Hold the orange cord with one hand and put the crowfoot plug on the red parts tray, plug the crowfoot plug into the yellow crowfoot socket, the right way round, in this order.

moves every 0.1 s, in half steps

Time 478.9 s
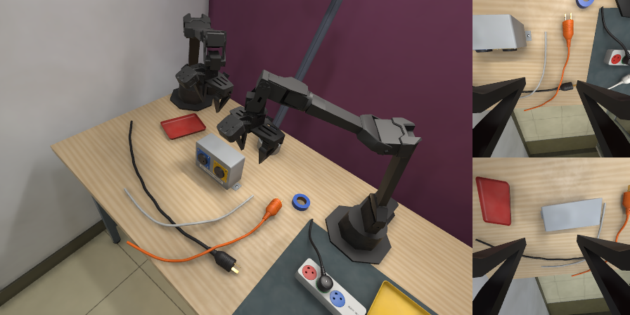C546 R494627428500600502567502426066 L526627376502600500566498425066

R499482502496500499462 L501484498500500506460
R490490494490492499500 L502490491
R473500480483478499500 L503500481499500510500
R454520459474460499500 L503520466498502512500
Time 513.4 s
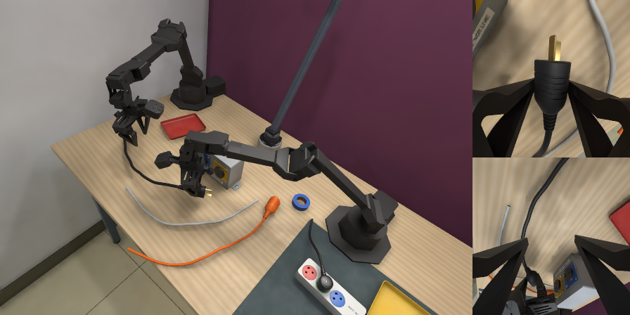C546 R440659417521598499525496597060 L489682384509600500495500400039

L498438496540436515500
L498436499540438515500
L499436502540438515500
L499438502540438515500
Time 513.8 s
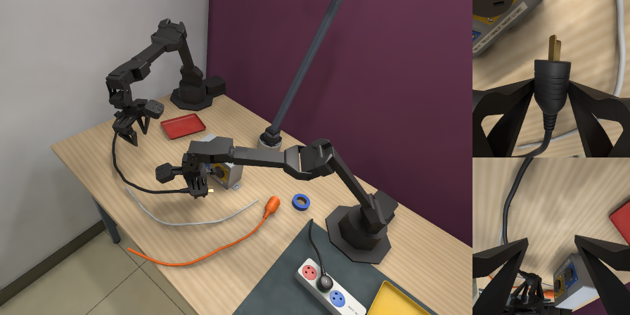C546 R440659417521598499525496597060 L490680384503598522528520406039

L497440500540436515500
L497442500535434514500
L497446503528434513500
L498452509518440513500
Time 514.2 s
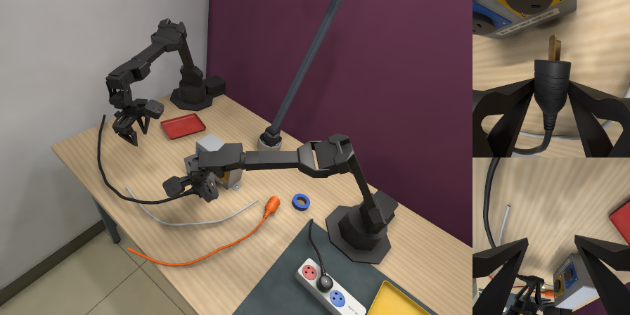C546 R440659417521598499525496597060 L491678385490592538557536426039

L500456516511452512500
L503458518505468509500
L506458524
L506456524502494510500
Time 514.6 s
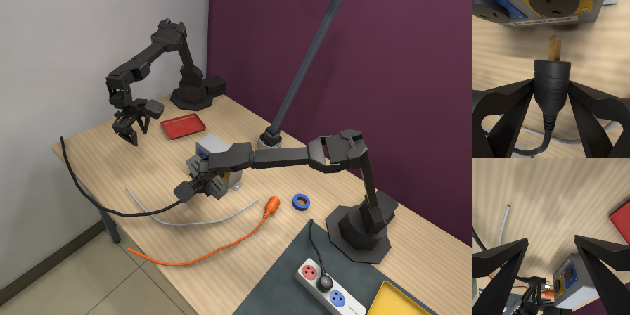C546 R440659417521598499525496597060 L493678387482591538571539442039

L505456519
L501456514
hold
hold
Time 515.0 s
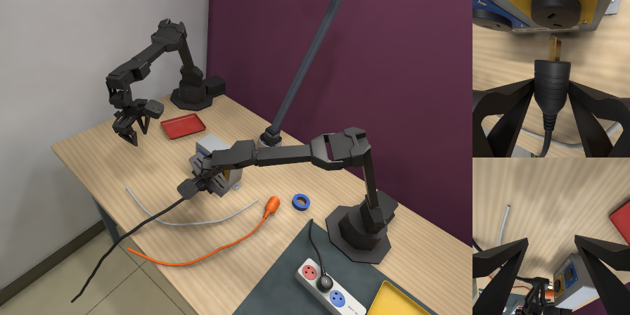C546 R440659417521598499525496597060 L494678389481591538571539442039

hold
hold
hold
hold
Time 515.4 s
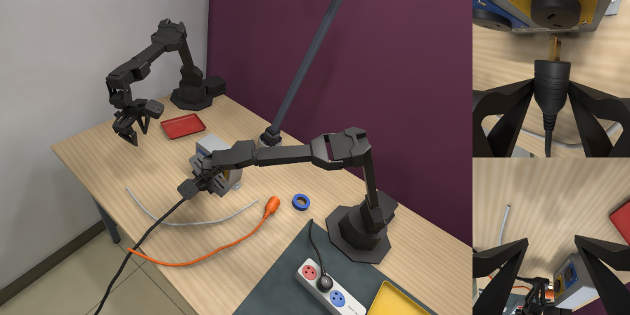C546 R440659417521598499525496597060 L494678389481591538572539442039

hold
hold
hold
hold
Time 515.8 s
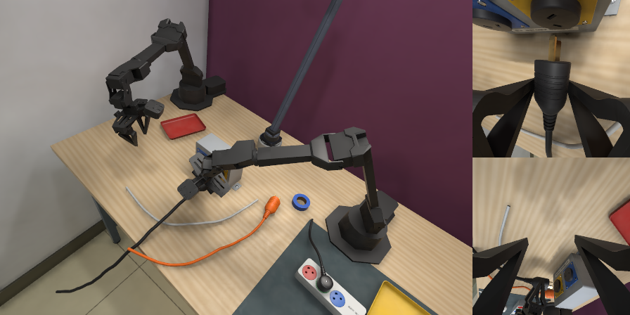C546 R440659417521598499525496597060 L494678389481591538572539442039

hold
hold
hold
hold
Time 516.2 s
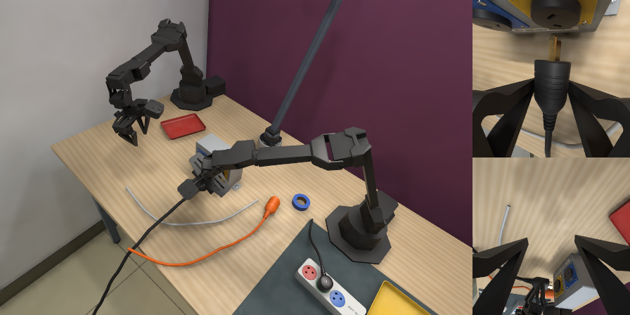C546 R440659417521598499525496597060 L494678389481591538572539442039

hold
hold
hold
hold
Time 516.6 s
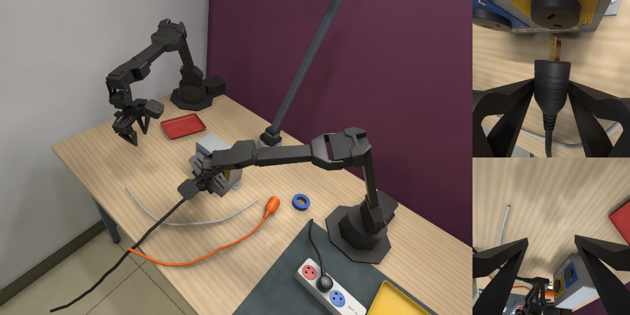C546 R440659417521598499525496597060 L494678389481591538572539442039

hold
hold
hold
hold
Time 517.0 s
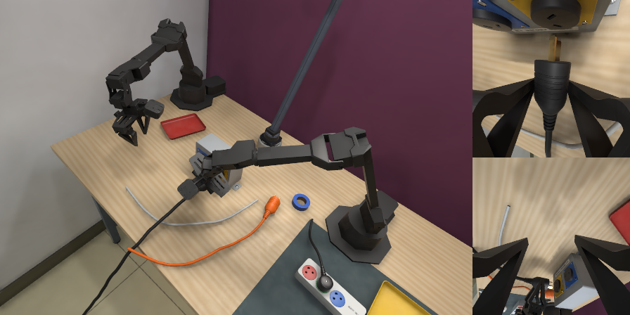C546 R440659417521598499525496597060 L494678389481591538572539442039

hold
hold
hold
hold
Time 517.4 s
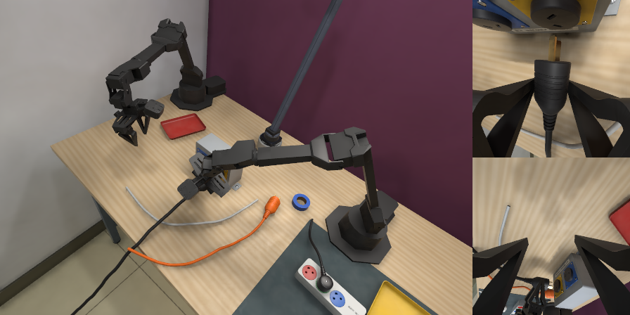C546 R440659417521598499525496597060 L494678389481591538572539442039

hold
hold
hold
hold
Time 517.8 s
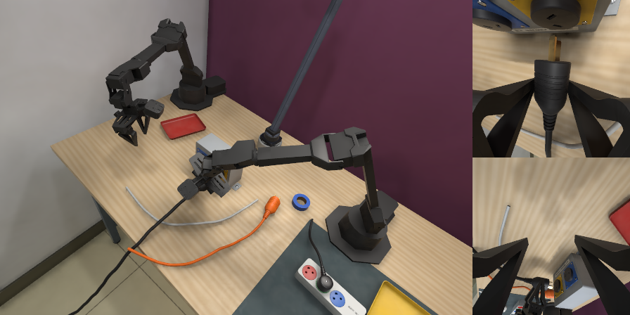C546 R440659417521598499525496597060 L494678389481591538572539442039

hold
hold
hold
hold
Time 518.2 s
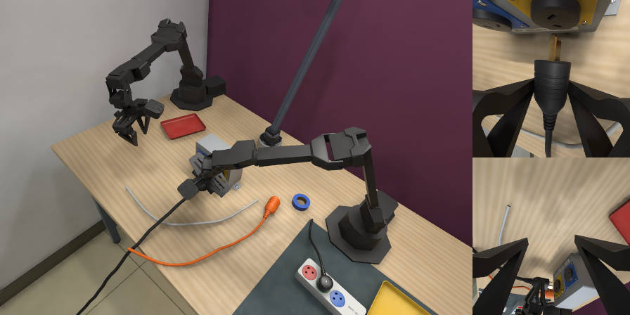C546 R440659417521598499525496597060 L494678389481591538572539442039

hold
hold
L497456510498496509500
L500456513495494506500
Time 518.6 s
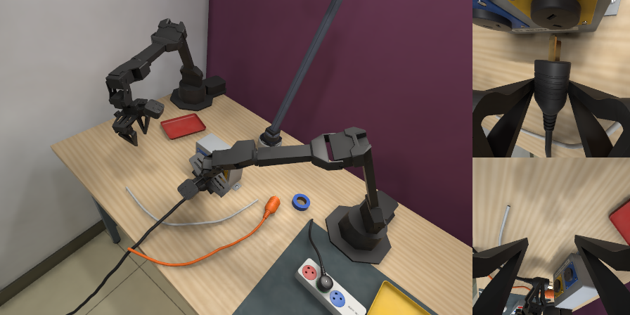C546 R440659417521598499525496597060 L494678389481591538572539442039

L503456518495496506500
L506458521496502505500
L506458521
hold
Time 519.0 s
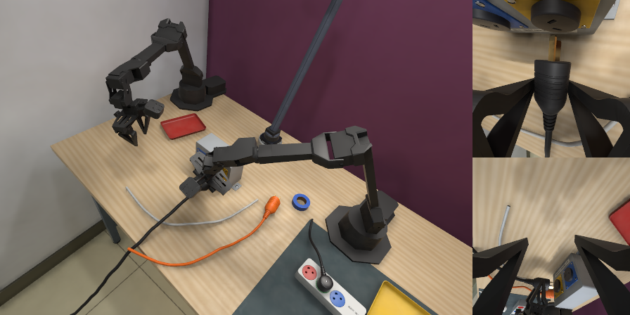C546 R440659417521598499525496597060 L495678389482592534574536443039

hold
hold
hold
hold
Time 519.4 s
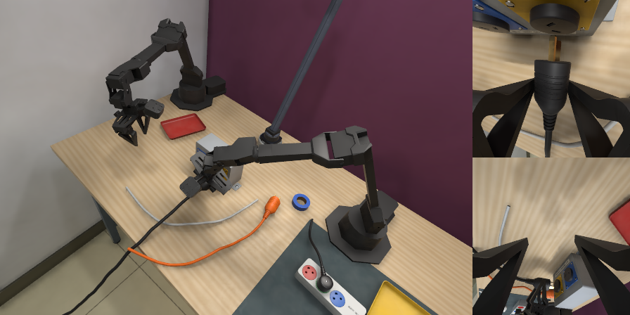C546 R440659417521598499525496597060 L496678390483592534574535443039

hold
hold
hold
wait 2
L499458520
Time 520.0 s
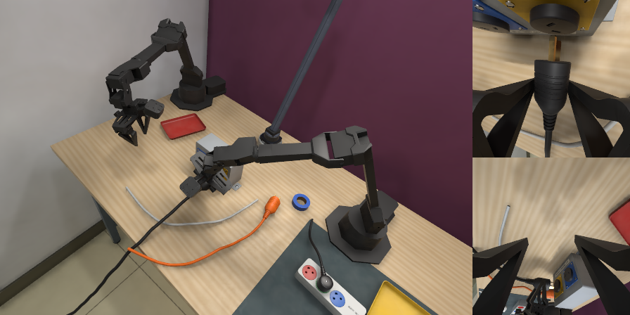C546 R440659417521598499525496597060 L496678390483592534574535443039

L501458524502502507500
L501458527
L502458525502504507500
L502458523
